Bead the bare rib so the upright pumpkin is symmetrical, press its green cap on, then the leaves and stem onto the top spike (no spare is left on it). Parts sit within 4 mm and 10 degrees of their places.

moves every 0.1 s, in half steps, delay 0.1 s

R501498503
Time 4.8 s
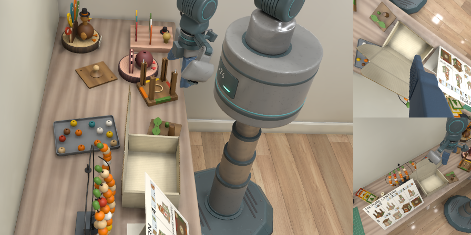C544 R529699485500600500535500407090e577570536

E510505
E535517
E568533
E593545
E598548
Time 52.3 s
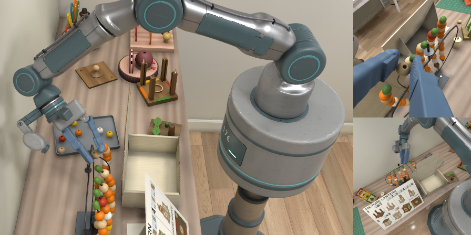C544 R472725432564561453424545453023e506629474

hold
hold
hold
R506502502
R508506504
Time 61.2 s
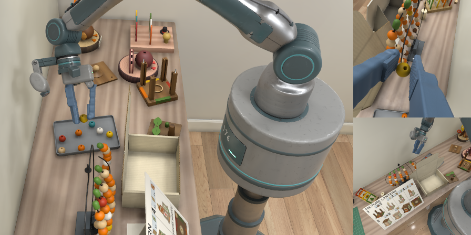C544 R458725464526572436404519482023e512616498

R537460398506476486500
R537472398506476484500
R536498405506476484500
R535522417505478486500
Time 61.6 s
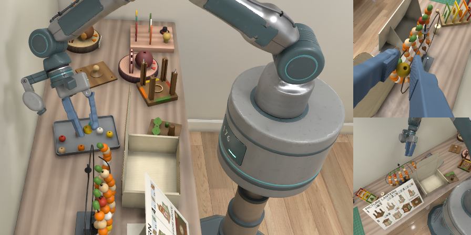C544 R465717444543571445410529467023e513614484

R531534444503484490500
R524532468500492494500
R517524491500496496500
R514520501
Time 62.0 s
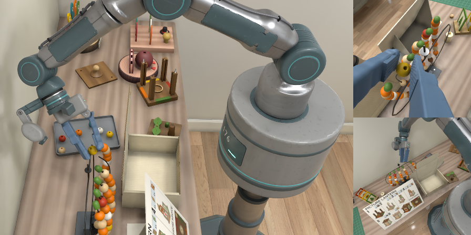C544 R470723432555569453417537458023e510621474

R508510505500500500500
hold
hold
hold
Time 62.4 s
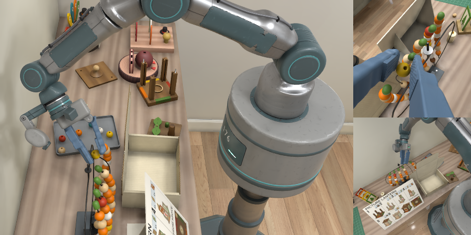C544 R472726432556568453418538457023e509622474

hold
R504502500
R506506502
R508508505
R508508505
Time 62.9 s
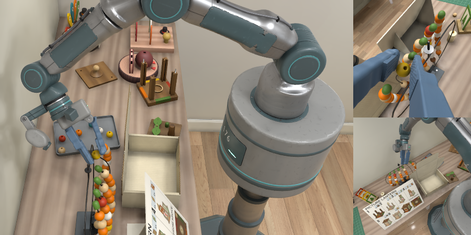C544 R472727432556569453418538457023e509623474

R510510505
R510512503
R508508503
hold
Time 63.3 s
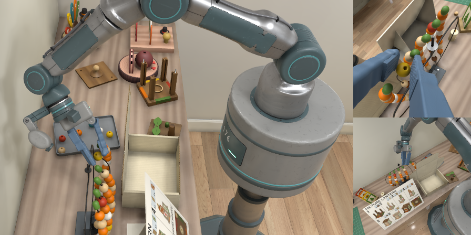C544 R473729433556569453418538457023e509623474

hold
hold
R504496498500500500510
R504496498500500500506
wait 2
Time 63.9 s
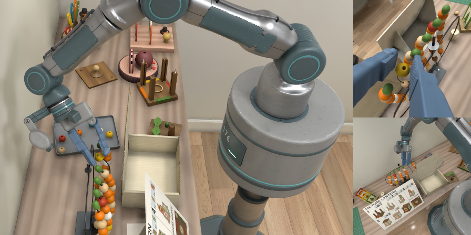C544 R473729433556568453418538457032e509623474

R502498500
hold
hold
hold
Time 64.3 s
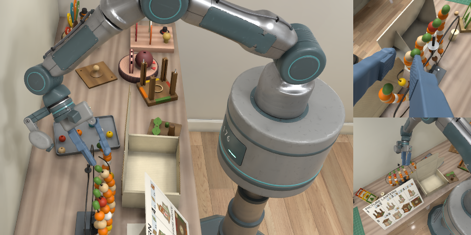C544 R473729433556568453418538457029e509623474

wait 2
R497476488
R491452483500502502500
R480436500498514506500
R471440534495526510500
R461462572495536514500
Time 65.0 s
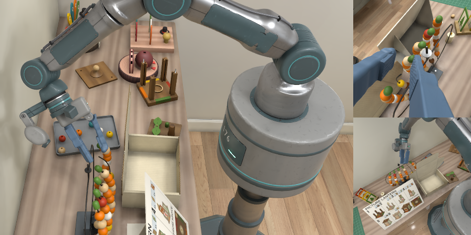C544 R471722432554569451416537460029e511619475

R460488595494538514500
R461520605494540514500
R462540604495540516500
R464554600496540517500
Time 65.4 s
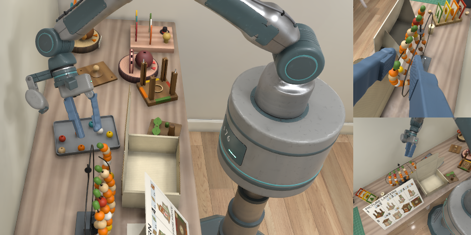C544 R463719448533571437406527481029e514612489

R466560596496538515500
R467568594497538515500
R469572592497538515500
R471576589497538513500
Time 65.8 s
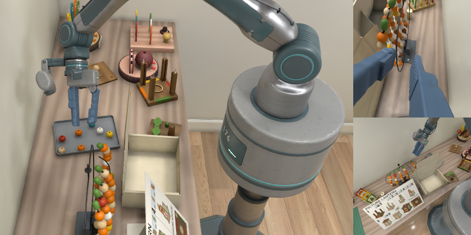C544 R455731468507570429402517507029e513616503

R472576589498538513500
R471578588499536513500
R474578587499534513500
R475582587502534513500
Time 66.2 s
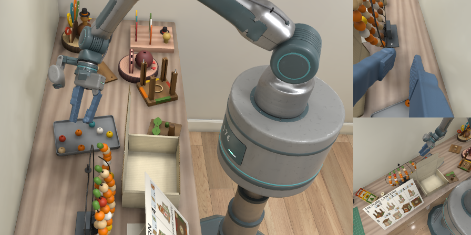C544 R448747486483568429405509531029e512626517

R477582586502532512500
R478584583501532511500
R480584582502530511500
R480586580502530511500
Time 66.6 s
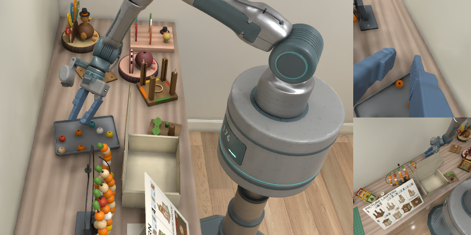C544 R443764504462565434414502551029e511640528

R481586577501530512500
R485578564500528510500
R490568549502522509500
R495550525502514506500
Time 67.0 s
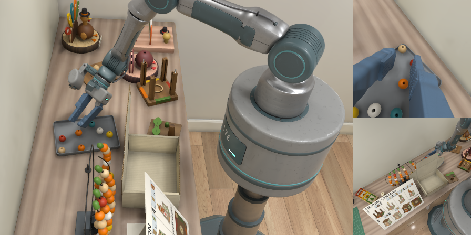C544 R439781520446562443426497567029e513657536

R498536507
R500518497
hold
hold
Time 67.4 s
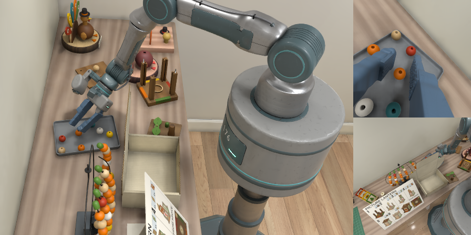C544 R438790523441561447430495571029e513665538

hold
hold
R502516496
R502534496
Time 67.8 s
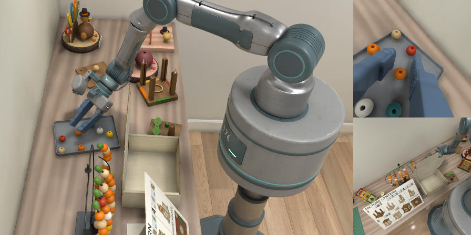C544 R438790523441561447430495571029e513665537

R503540497
R501526499
R503512500
hold
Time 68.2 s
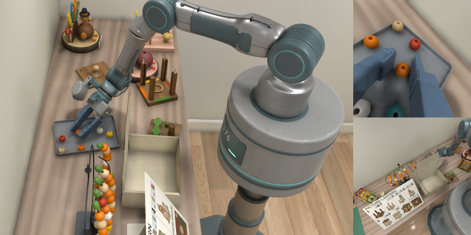C544 R438797523441561447430495571029e513672537

hold
hold
R501496499500500500471
hold
hold
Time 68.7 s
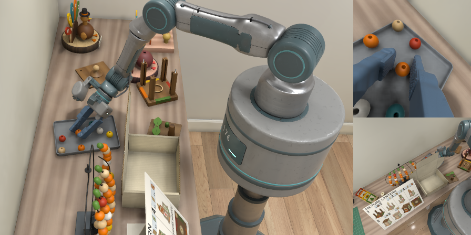C544 R437798523441561447430495571026e513673537

hold
hold
hold
R503470497
R504442496500498500500
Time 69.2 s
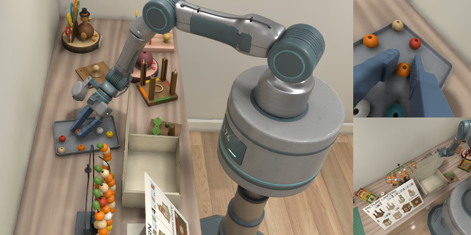C544 R437798523441561447430495571023e513673537

R507414483500490497500
R512406465499482493500
R515398447499474490500
R520398434498470488500
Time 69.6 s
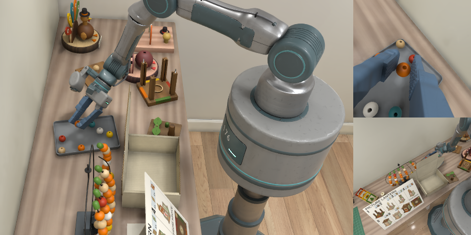C544 R439781519447563443425497566023e512659536

R524402424497466487500
R526406421498466487500
R527408417498468487500
R529410416498470487500
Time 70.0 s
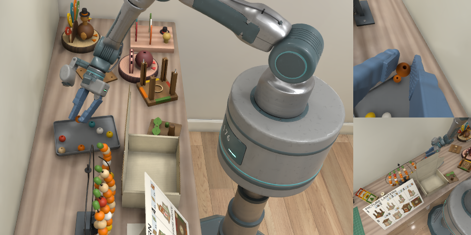C544 R443763504466566433413504549023e512641529

R530412413497470488500
R531414412497470488500
R531416412499470487500
R532418411500468487500
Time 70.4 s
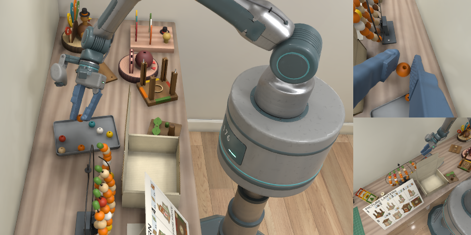C544 R449744485488568428405513528023e512624515

R531420409500468487500
R533422408500468487500
R535424407500468485500
R536428405502466484500
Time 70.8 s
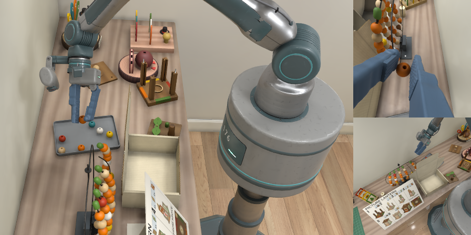C544 R455731469507569428403520510023e514617506

R536434404503464484500
R536442402503462484500
R539456402502462483500
R541474402503462485500
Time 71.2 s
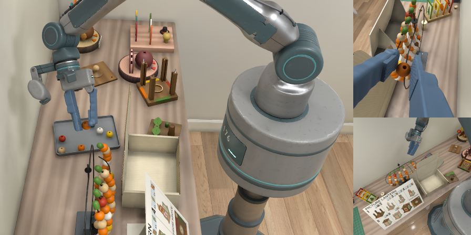C544 R462718451532569435406531487023e514612492

R540502411503464485500
R537522424504468485500
R531536446501476488500
R522534468499484492500
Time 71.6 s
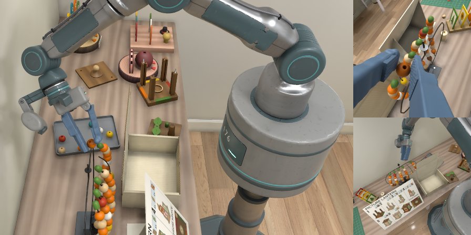C544 R469720434553566448415541466023e511619479

R515526489500492496500
R512518501
R508510506
hold
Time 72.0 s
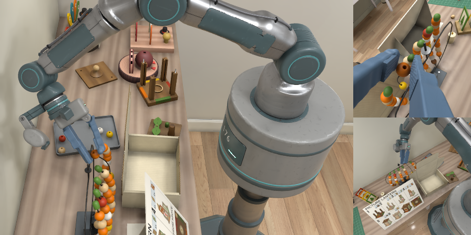C544 R471725432558565450419544462023e508625475

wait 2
R504500500
R506504502
R508508504
R510510506
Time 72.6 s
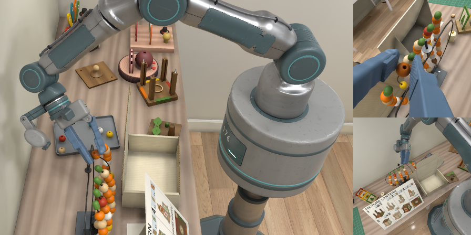C544 R472726432558565450418544462023e508625475

R510512506
R508512504
R506506502
hold
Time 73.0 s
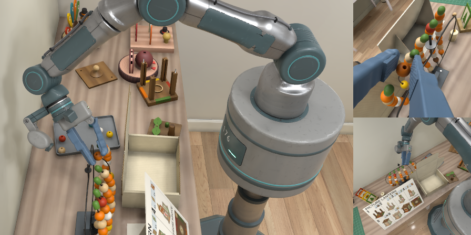C544 R473729433558565450418544462023e508626475

hold
hold
R502498500500500500510
R502498500500500500506
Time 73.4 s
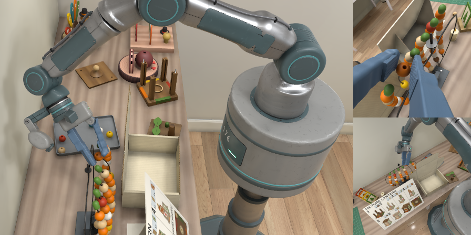C544 R473729433558565450418544462023e508626476

hold
hold
hold
hold
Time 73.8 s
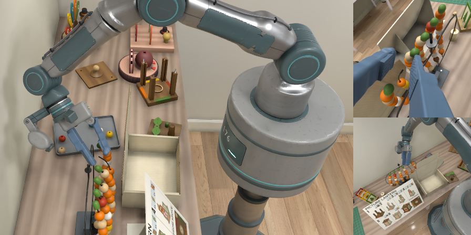C544 R473729433558565450418544462029e508626476

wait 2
R498476488
R491452482500500502500
R482434505498498510500
R480436543495498518500
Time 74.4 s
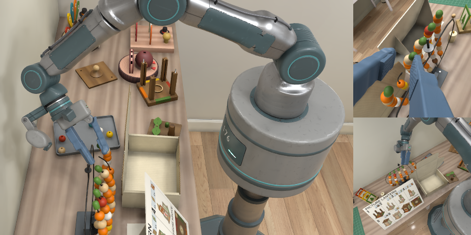C544 R472725432558565450418543462029e508624475

R477460582492496522500
R479492603491492524500
R482528609492490521500
R486546605493488519500
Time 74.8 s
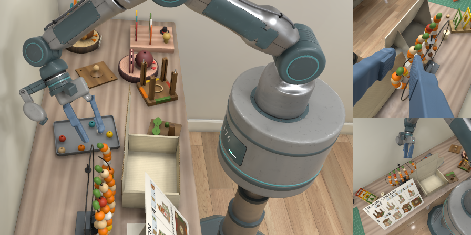C544 R467718445550570449414530458029e512616483

R491562598495486515500
R493568593496484516500
R493572590495484515500
R493574589496484516500
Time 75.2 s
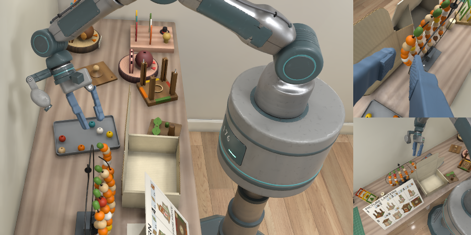C544 R464729465546573450416518449029e509623494

R496578588498484514500
R497578586497484514500
R498580584498484512500
R499580583497486512500
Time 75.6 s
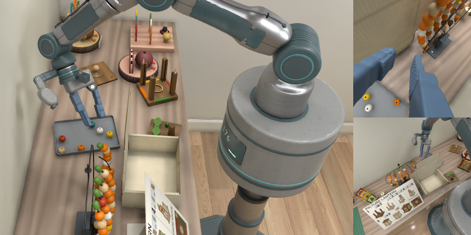C544 R462745483544576452421508439029e505634503

R501582582498486513500
R501582582498486516500
R502584581498486514500
R505584579498488514500
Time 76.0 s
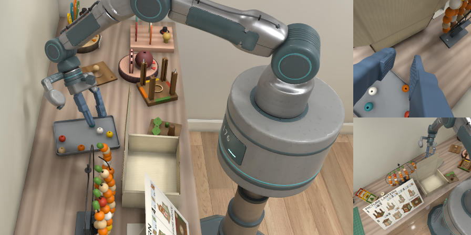C544 R461762500542578454427499431029e504649513

R506584575497488514500
R507582571498490515500
R507576559500492513500
R507564542500492510500
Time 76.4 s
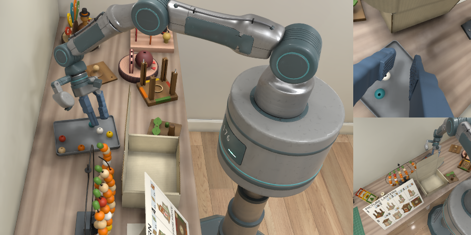C544 R461779516539581455434491426029e505665521

R504548522
R503534508
R503518501
hold
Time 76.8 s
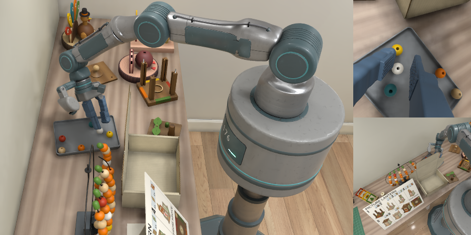C544 R462790522537582457437488423029e507677524

hold
hold
R504508499501506502500
R506522501501512502500
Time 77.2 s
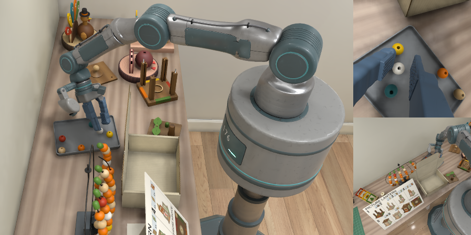C544 R462791522537582457437488423029e507678524

R507530503
R506526501
R503520498
R503514498
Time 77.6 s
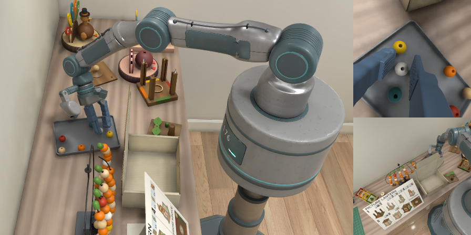C544 R462797523534582455433488427029e508682525

hold
hold
hold
R503498498
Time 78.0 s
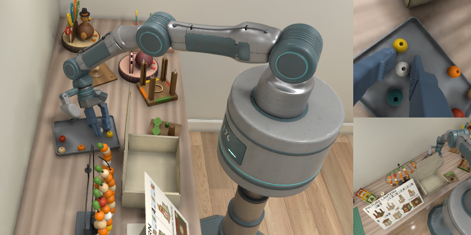C544 R462799523534583455433488427029e509685525

hold
hold
R504496499500500500471
hold
hold
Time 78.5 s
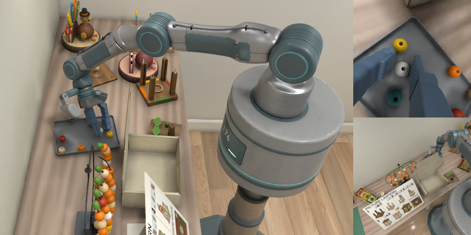C544 R462799523534583455433488427029e509685525

R503496498
hold
hold
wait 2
R502470499
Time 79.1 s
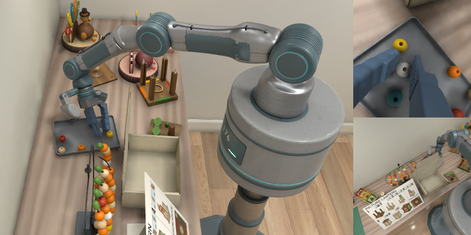C544 R462799523534582455433488427023e509685525

R502442496
R500412483503504498500
R502402463504506492500
R500394444507508489500
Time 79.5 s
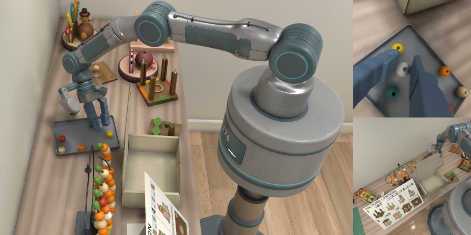C544 R462790522534583455432489427023e507674525

R498396432508510488500
R499398423508512488500
R500402419509514489500
R502404416510514487500
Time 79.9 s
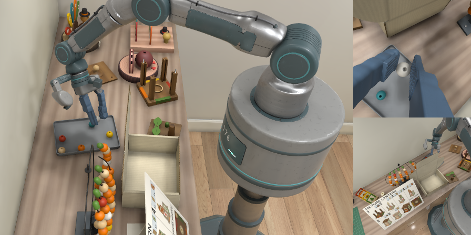C544 R461770509537583458427498432023e505652517

R503406415511514488500
R503410413510514490500
R502412411510516490500
R505414408509516489500
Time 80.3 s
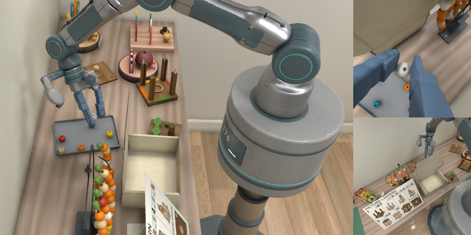C544 R462752493539583460421508440023e506634506

R505414408511516490500
R506416406509516491500
R507418404508516493500
R509424400509516493500
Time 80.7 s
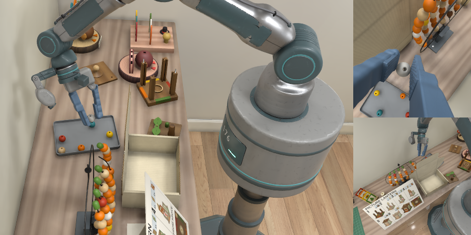C544 R462735474539584462415518450023e510620494

R509428399510516491500
R512438392510516489500
R512450389509516490500
R520478392509516488500
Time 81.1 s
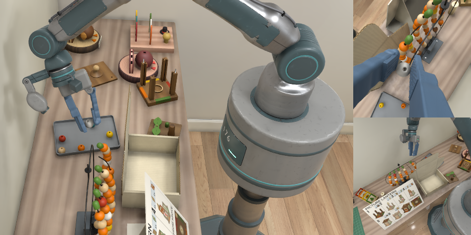C544 R464721454540584464411526462023e515611482

R528506401508514487500
R531528428506510489500
R527534454503506494500
R521530484500504498500
